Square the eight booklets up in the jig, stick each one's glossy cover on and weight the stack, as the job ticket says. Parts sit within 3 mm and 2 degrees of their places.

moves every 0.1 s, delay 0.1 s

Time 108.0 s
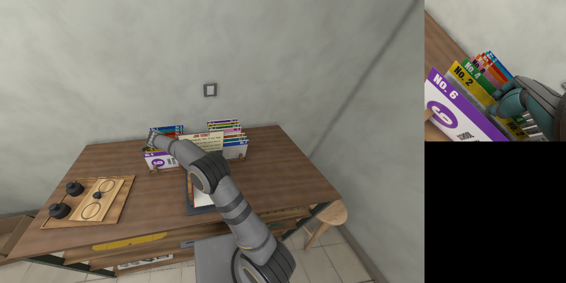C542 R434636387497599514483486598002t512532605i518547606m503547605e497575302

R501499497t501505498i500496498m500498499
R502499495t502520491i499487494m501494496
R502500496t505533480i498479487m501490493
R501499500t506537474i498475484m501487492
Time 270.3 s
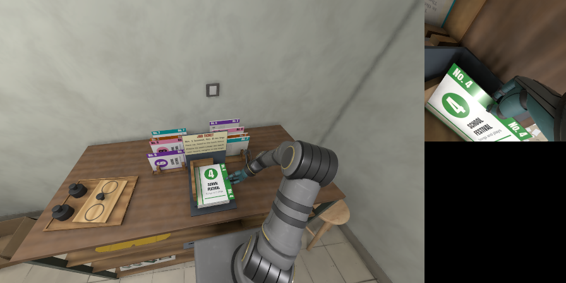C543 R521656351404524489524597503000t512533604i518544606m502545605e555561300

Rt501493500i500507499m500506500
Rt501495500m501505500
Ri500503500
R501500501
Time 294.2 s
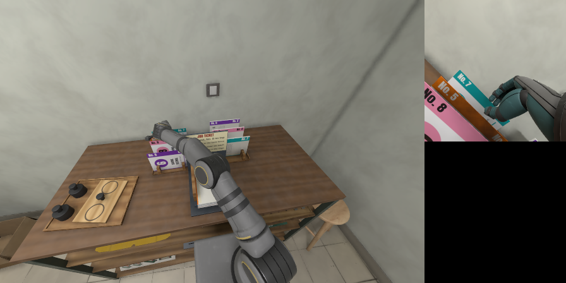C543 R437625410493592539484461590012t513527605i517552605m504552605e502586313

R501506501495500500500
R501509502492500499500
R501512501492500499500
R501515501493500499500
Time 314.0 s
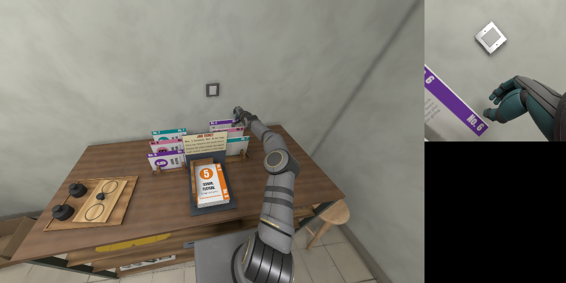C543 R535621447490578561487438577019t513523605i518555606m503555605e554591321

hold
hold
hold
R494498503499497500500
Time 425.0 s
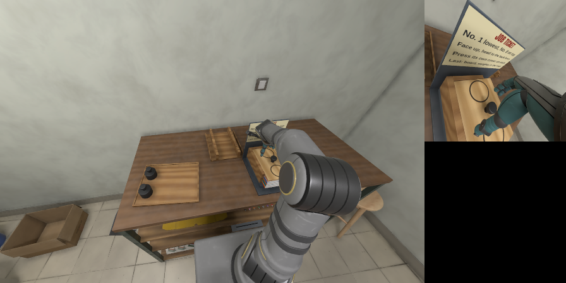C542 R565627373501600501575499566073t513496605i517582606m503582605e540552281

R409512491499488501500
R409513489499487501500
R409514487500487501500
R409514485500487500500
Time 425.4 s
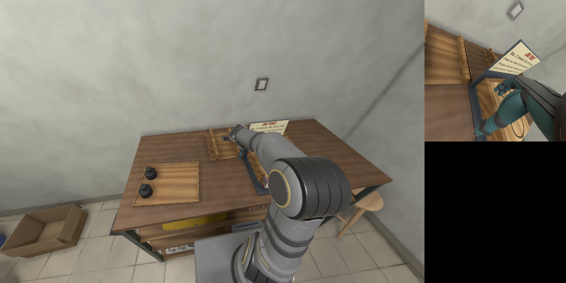C542 R537630370501600500566500575073t513496605i517582606m503582605e535551279

R410514483500487500500e494505516
R410514481499487501500
R410513480499487501500
R410513479500487501500
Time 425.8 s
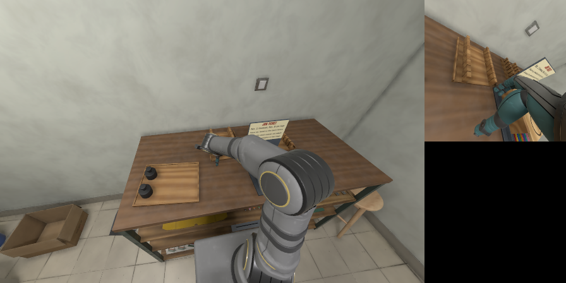C541 R511632367501600500556500583073t513496605i517582606m503582605e535549284

R410512478500487501500
R410512477500486501500
R411512476500486501500e471523536
R411512475500486500500
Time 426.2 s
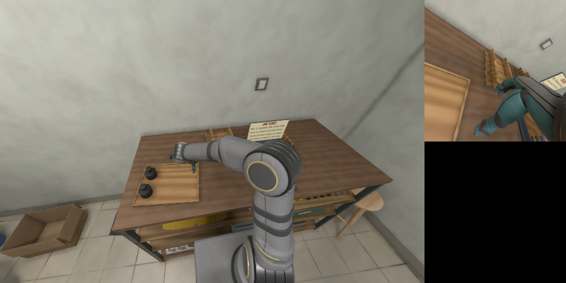C541 R482636361500600500543500590073t513496605i517582606m503582605e530553295

R411512475500486500500
R411512475500486501500
R411512475500486501500
R415512475501487501500e446539509
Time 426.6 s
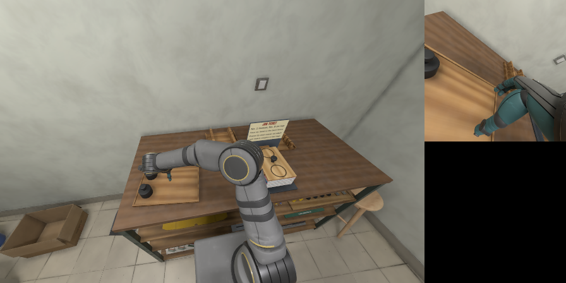C541 R453639353501600499529500596073t513496605i517582606m503582605e517562305

R420511477501488501500e447541503
R433509480500489501500
R448507485500491501500
R466504491
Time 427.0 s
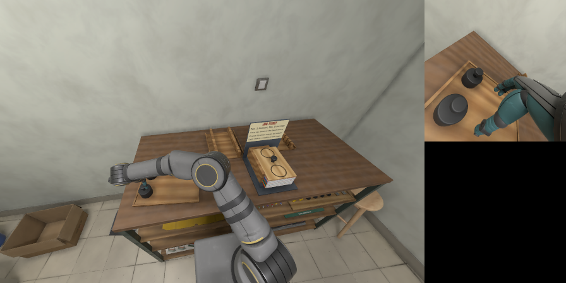C541 R427643346501600500516500599073t513496605i517582606m503582605e500575307

R482502496
hold
R498500500
hold
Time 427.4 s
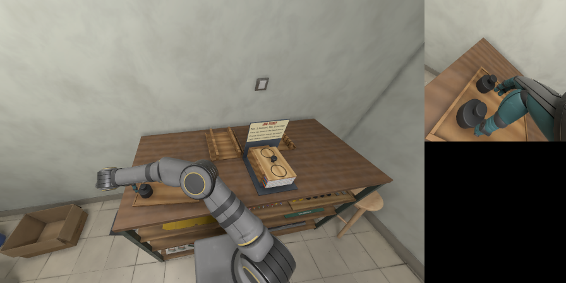C542 R415647341500600500510500600073t513496605i517582606m503582605e491582304

hold
hold
R501507500
R501515500
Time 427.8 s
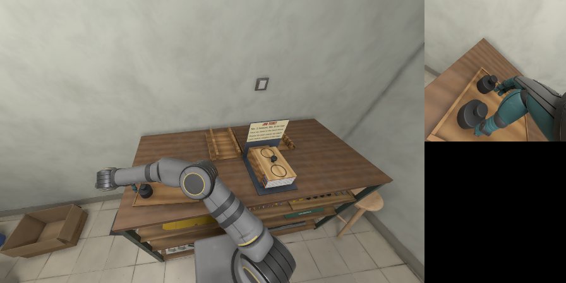C542 R415647341500600500509500600073t513496605i517582606m503582605e491582304

R501523500
R501528500
R501530500
R501531500
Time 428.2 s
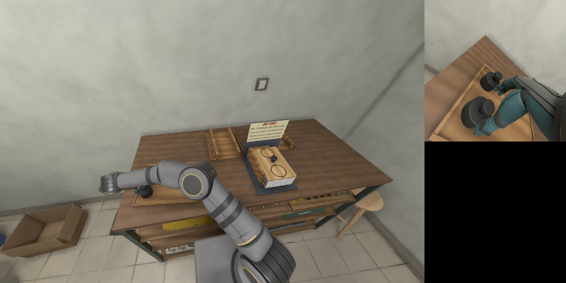C542 R415654341500600500510500600073t513496605i517582606m503582605e490584305

R501528500
R501525500
R502517501
hold
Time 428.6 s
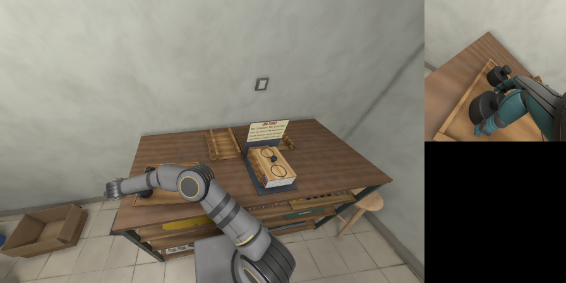C542 R415663341500600500509500600073t513496605i517582606m503582605e488588305

hold
R501500500
hold
hold
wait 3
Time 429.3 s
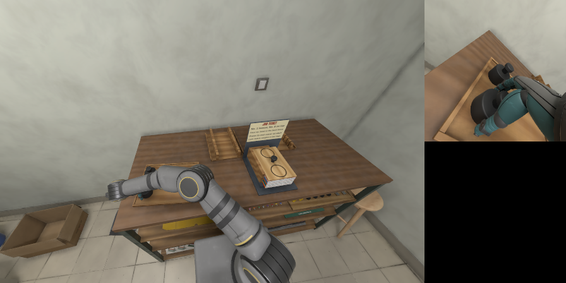C542 R415664341500600500509500600073t513496605i517582606m503582605e488589305

R502499500
hold
hold
R501499501
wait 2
Rt500502500i500498500m500497500
Rt500504500i500496500m500495500
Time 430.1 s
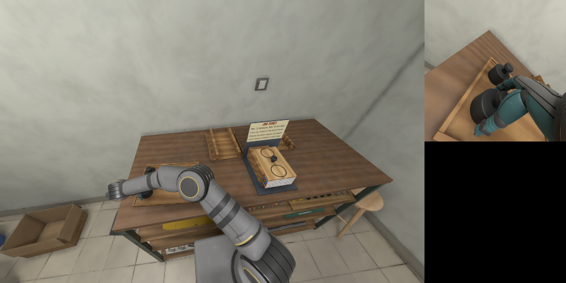C542 R415664341500600500509500600073t513496605i517582606m503582605e488589305

Rt500504500m500494501
Rt500504500i500496500m500495501
Rt500504500i500496500m500495500
Rt500504500m500495500
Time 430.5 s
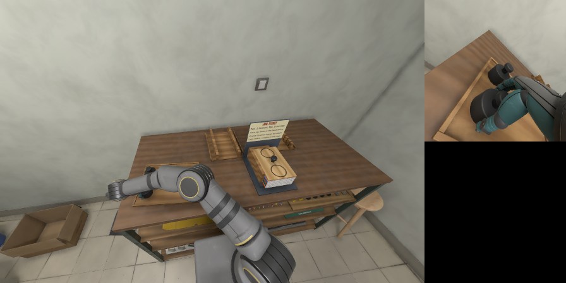C542 R415664341500600500509500600063t513501605i517577606m503576606e488589305

Rt500504500i500496500m500495500
Rt500499500i500496500m500495500
Rm500495500
Ri500496500m500500499
Ri500496500
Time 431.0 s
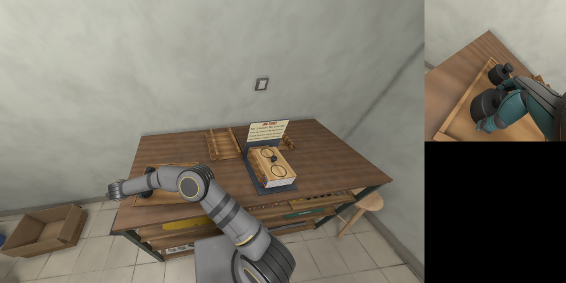C542 R415664341500600500509500600056t513502605i517572606m503570606e488589305

Rt500499500i501500500m500501500
Rt500510501i500495500m500495500
Rt501521499i500488499m500492499
R501498500t501529497i499482498m501489498
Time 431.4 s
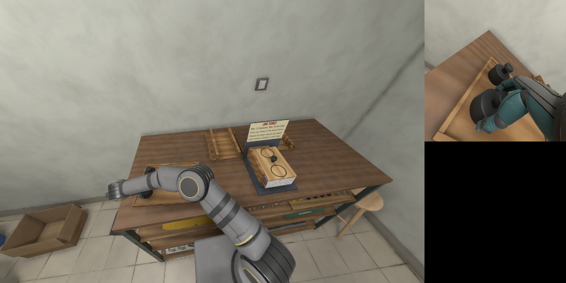C542 R415664341500600500509500600054t513503605i518570606m503569605e488589305

R501491500
R501484500t501527496i500482497m501489498e504495501
R501477501
R501474501
R501477500
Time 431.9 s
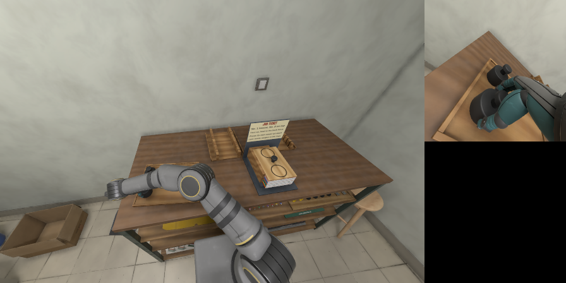C541 R416660340500600500509500600052t513504605i518569606m504568605e490586305

hold
hold
hold
hold
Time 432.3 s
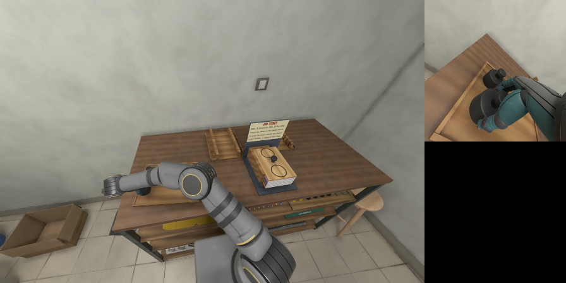C541 R416655341500600500509500600052t513504605i518569606m504568605e491584305

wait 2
Re496494491
Re493489484
R501496500e491487479
Re491487478
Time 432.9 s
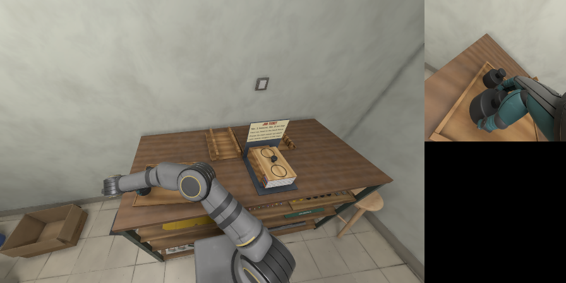C541 R416655340500600500509500600052t513504605i519569606m504568605e490582303

Re491489478
Rt503527496
hold
hold
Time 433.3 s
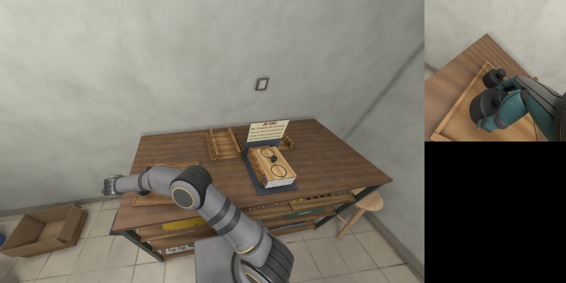C541 R416655340500600500509500600052t513504605i519569606m504568605e488579297

hold
hold
R510494503500497500500
R521492506500494500500
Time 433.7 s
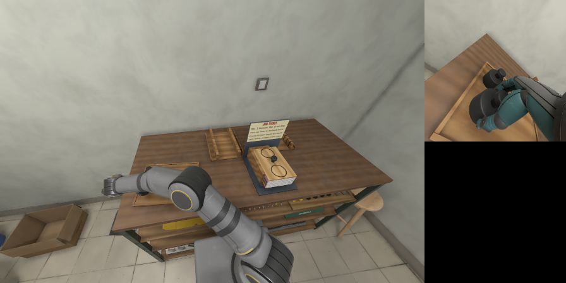C541 R416655341500600500509500600052t514504605i519569606m504568605e488579296

R538488510500490500500
R552485513500487500500
R564483516500484500500
R572482518500482500500t500528496
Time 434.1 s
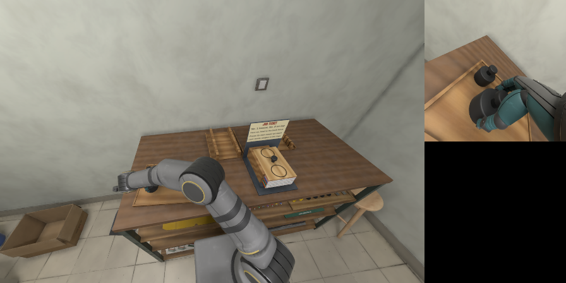C541 R427652344500600500497500600052t515504605i518569606m504568605e495570296

R576481518499481500500
R577481518499481500500
R577482518499481500500
R576482517500480500500
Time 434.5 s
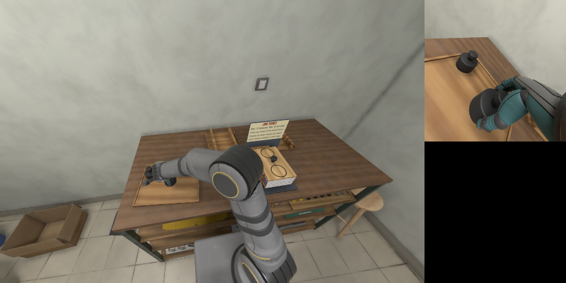C541 R450647350500600500477500597052t514504605i518569606m504568605e513557292

R573484516500481500500
R570485514500482500500
R565487513500484500500
R559489511501485500500
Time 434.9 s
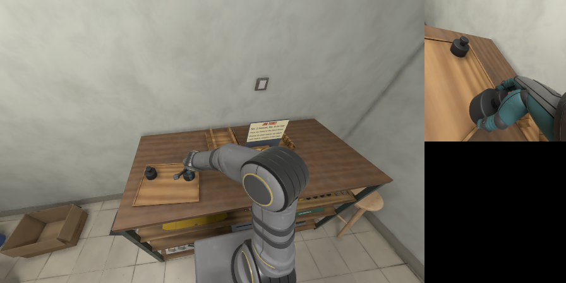C542 R472647354500600499458501591052t514504605i519569606m504568605e525554284

R555490511501486500500e529497491
R557490510501486500500e528498492
R560490509500485500500e529499492
R565489507501484501500e532501492
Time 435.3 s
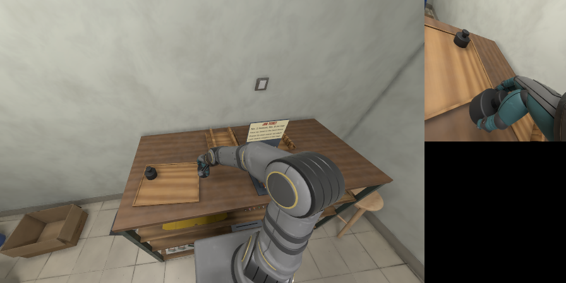C542 R490645357501600499444501583052t514504605i519569606m504568605e535553281

R570488505501483501500e537504492
R575487504501482501500e540506492
R578486502501482501500e541508492
R580486499501481501500e539510492
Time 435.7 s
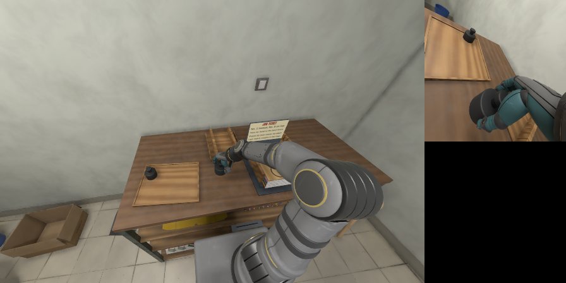C543 R512643358500600500430500572052t514504605i519569606m504568605e546554278

R580486496500482500500
R580486494500482500500
R580486493500482500500
R579486492500482499500
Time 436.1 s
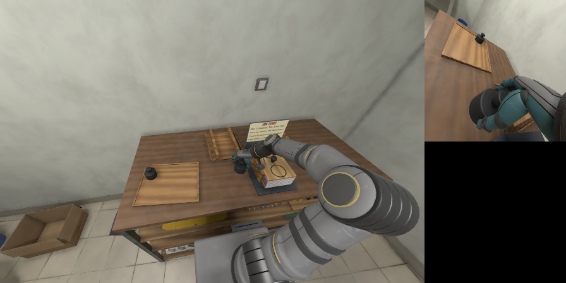C542 R537637358499600501417499556052t513504605i519569606m504568605e559556276

R576486492499483499500
R568487492499485499500
R554490493499488499500
R539492495499492499500
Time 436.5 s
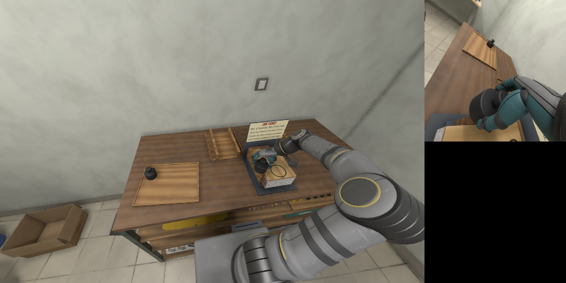C542 R560634356499600501408499540052t513504605i519569606m504568605e570561275

R523495497499495499500
hold
hold
hold
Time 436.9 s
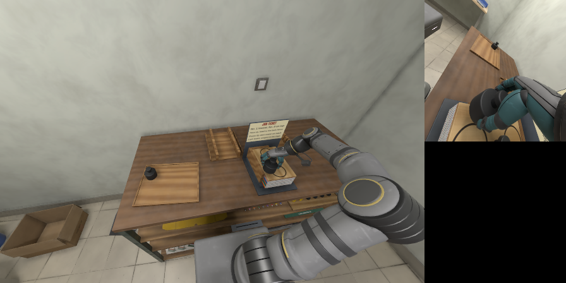C542 R568633355500600500406500534052t513504605i519569606m504568605e574564276

hold
hold
hold
R499497500
R498498500
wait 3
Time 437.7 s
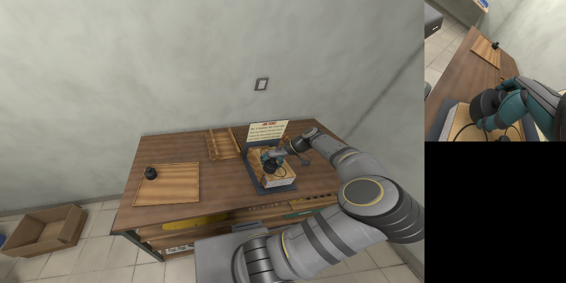C542 R568633355500600500406500534052t513504605i519569606m504568605e574564276

hold
hold
B500501500
hold
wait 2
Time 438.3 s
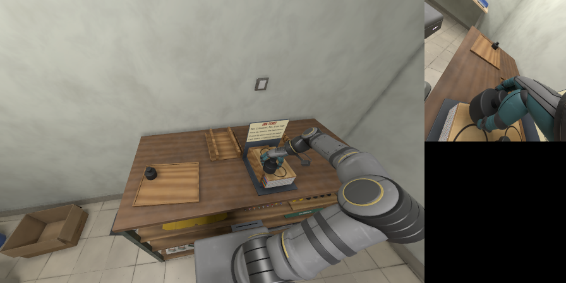C542 R568633355500600500406500534052t513504605i519569606m504568605e573564276

R501496500
R507495502
R516493503
R528491506
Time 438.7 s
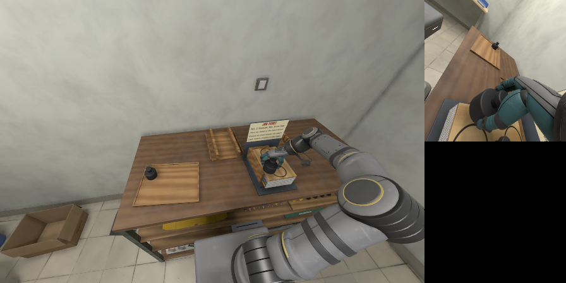C542 R568633355500600500406500534052t513504605i519569606m504568605e574564276

R536490507
R535493507
R529498506
R518506504
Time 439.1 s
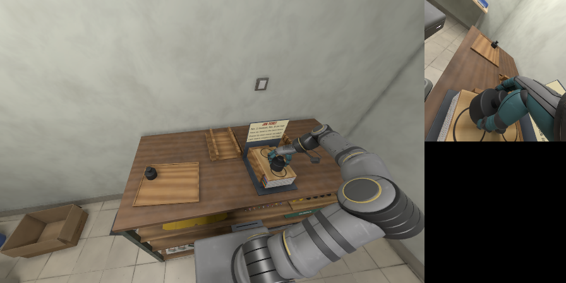C542 R578631357500600500406500534052t513504605i519569606m504568605e577568279

R510514502
R504520501
R501521500
R500519500
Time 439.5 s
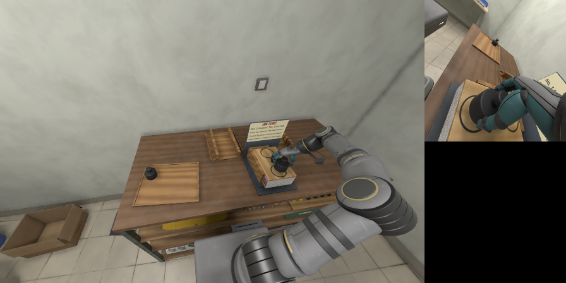C542 R583635358500600500406500534052t513504605i519569606m504568605e580572281

R499514500
R499508500
hold
hold
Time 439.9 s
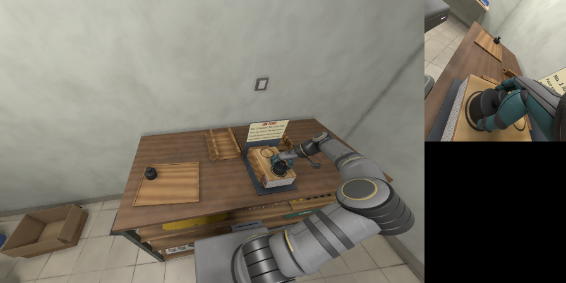C542 R583641358500600500406500534052t513504605i519569606m504568605e581573282

hold
R500502501t501521498i499487498m500492498
Rt500507500i499496500m500497500
R500502501t500499500i500501500m500501500
Ri500502500m500502500
Rt500499500i500502500m500503500
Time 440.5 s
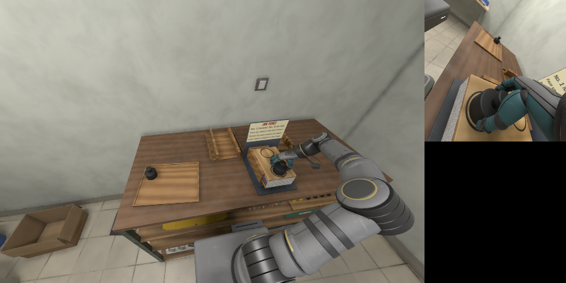C542 R583641358500600500406500534054t514502604i518570606m504568605e581574282

Rt500499500i500502500m500503500
Rt500495500i500507500m500507500
Rt499493500i500510500m500511500
Rt499495500m500509500
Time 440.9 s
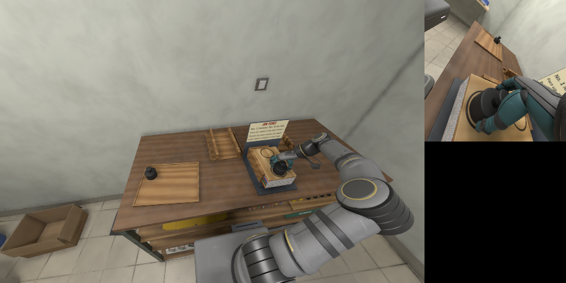C542 R583642358500600500406500534061t514500604i518573606m504572605e582574282

Rt499500500
R500498500t500503500i499501500
R500490500
R500479500
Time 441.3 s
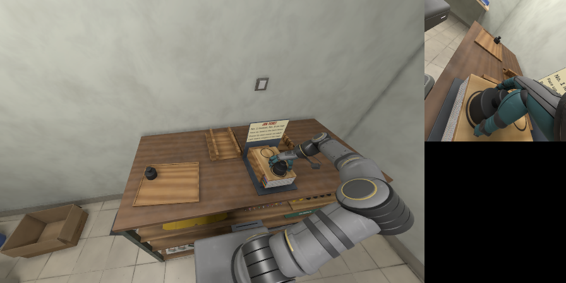C542 R583642358500600500406500534072t513496605i518581606m504581605e582574282

R499465501
R499454501
R498451501
R496453501
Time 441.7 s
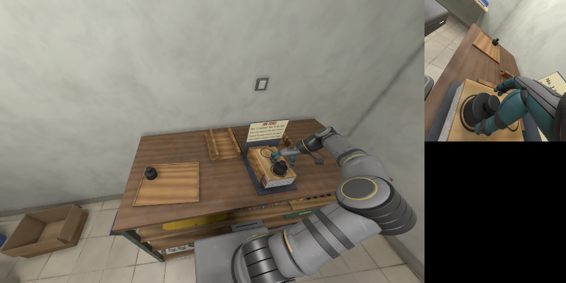C542 R583633358500600500406500534071t513498604i518581606m504581605e579571281

R488462501
R479471503500501500500
R463482505
R448491506500502500500
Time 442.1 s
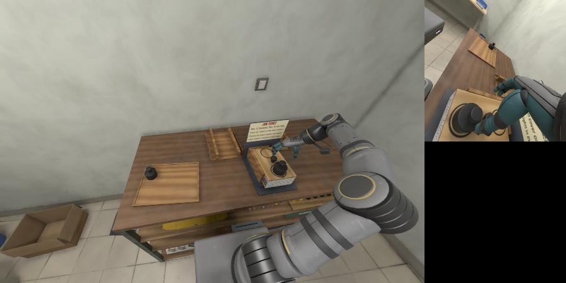C542 R580619358500600500406500535071t513498604i518581606m504581605e575567281

R432500508500503500500e476481493
R421506509500503500500
R415511509500503500500
R413513508500503500500
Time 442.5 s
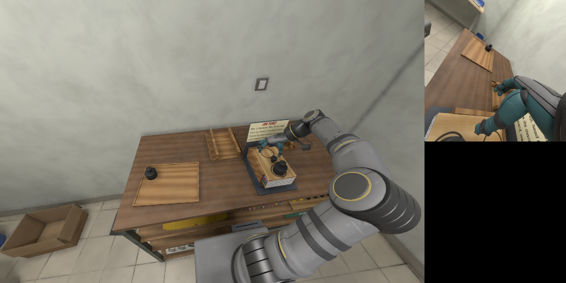C542 R561618361501600500407501537071t513498604i517581606m504581605e568561279

R413516508500504500500
R413517507500504501500
R413518506500504501500
R414518506500504501500
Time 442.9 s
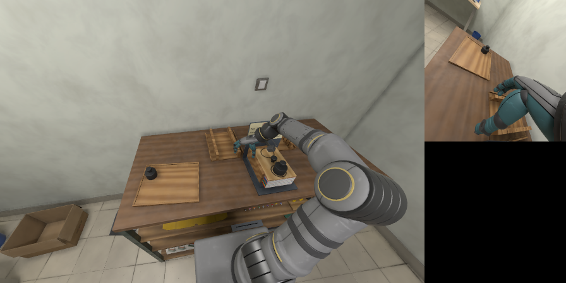C541 R537620365501600500409501542071t513498604i517581606m504581605e561553281

R413518505500504500500
R413518505500504500500
R413518504500504500500
R413518503
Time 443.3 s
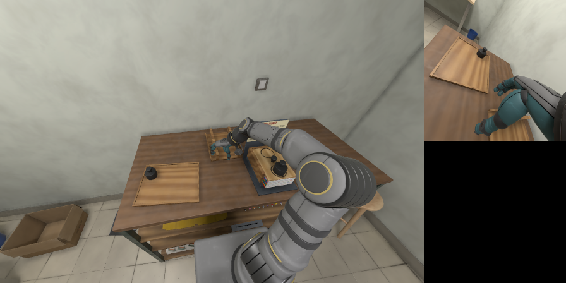C541 R509625367501600499411501546071t513498604i517581606m504581605e554553287

R413518503501504501500
R412518502501504501500
R412518502501504500500
R412518502501504500500
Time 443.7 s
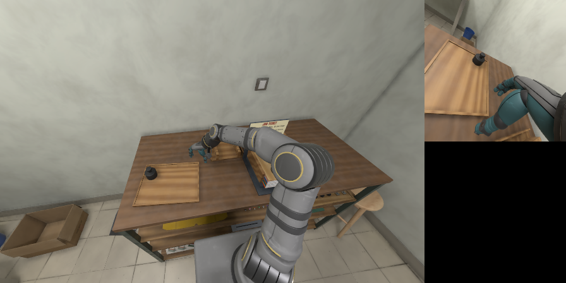C541 R482631368501600499413501550071t513498604i517581606m504581605e545555297

R412518502501504500500
R412518502501504500500
R412518502501505500500
R414518501501505500500
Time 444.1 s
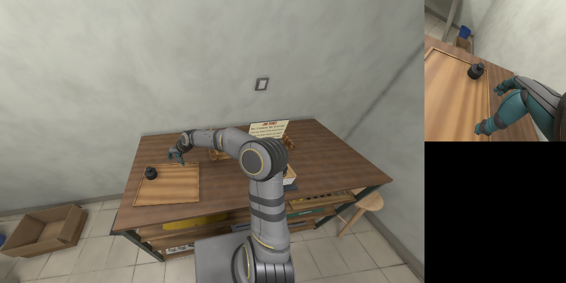C541 R454637369501600499415501553071t513498604i517581606m504581605e529560306

R419517501501504500500
R427516501501503500500
R442513501501503500500
R458510501
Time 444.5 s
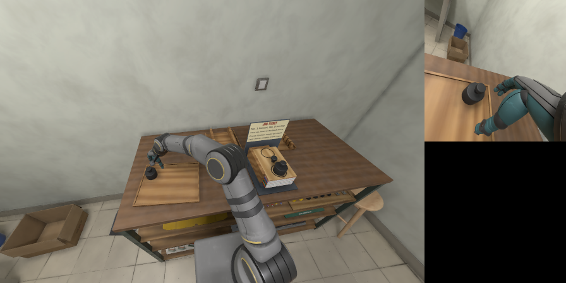C541 R428642369500600499418501557071t513498604i517581606m504581605e509571310

R476505501
hold
hold
R500500501
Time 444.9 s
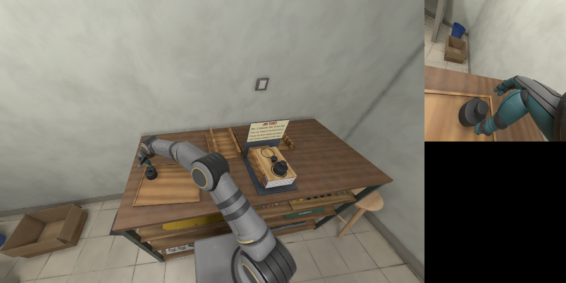C541 R417644369500600499419501559071t513498604i517581606m504581605e501579310

hold
hold
R501507500
R501515500
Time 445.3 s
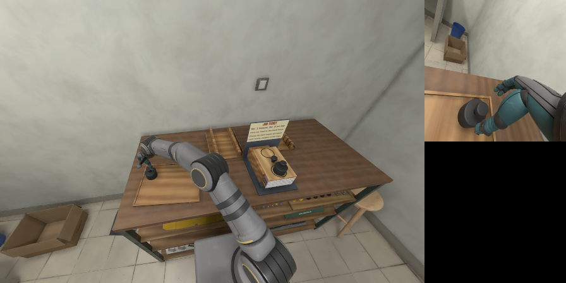C541 R417644370500600500419501559071t513498604i517581606m504581605e500579310

R501524500
R501528500
R501530500
R501531501
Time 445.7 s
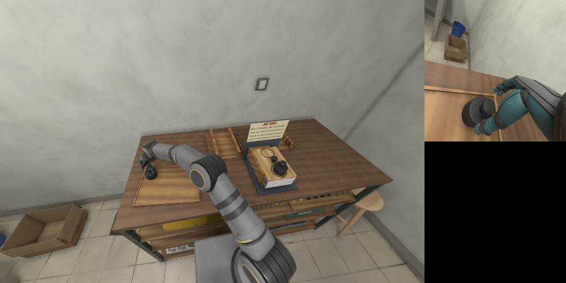C541 R417652369500600499419501559071t513498604i517581606m504581605e499581311

R501528501
R502525500
R501516500
hold
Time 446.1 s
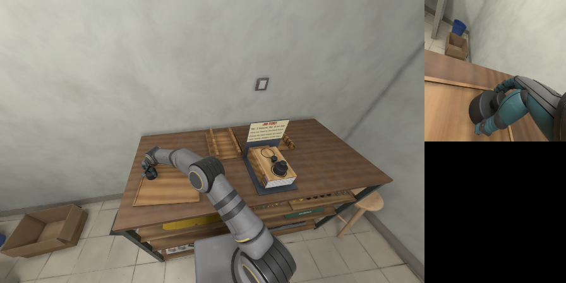C542 R413665367500600499418501557071t513498604i517581606m504581605e495590311

hold
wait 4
R502499500
hold
R502498500
